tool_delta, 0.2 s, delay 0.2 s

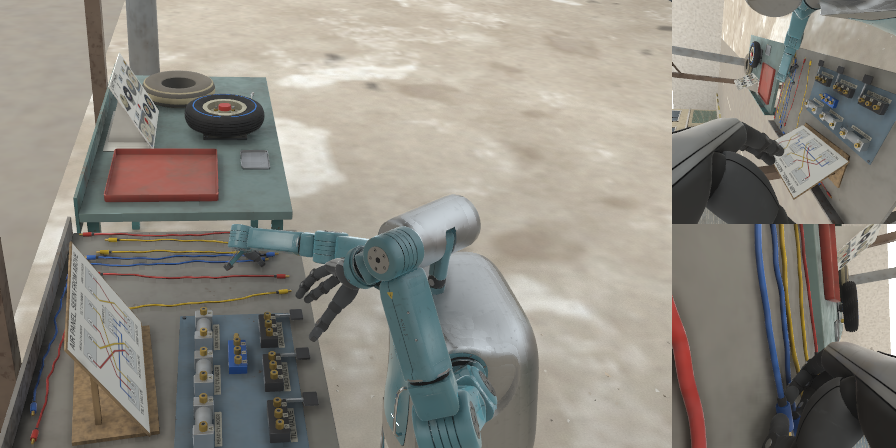R -148 1313 2065, 53 81 25, -42 -1 91, 3, tips 17 34 106, 18 61 108, 6 43 74. L 9 761 1046, -57 81 -13, 14 -6 -99, 96, tips 15 12 123, 21 -106 124, 4 -106 125. Base. Camera 2153, 3 49 87, 100 -7 0

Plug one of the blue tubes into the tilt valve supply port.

R502498505501500499497t502516491i503484491m500500497 L500499500 B500500500
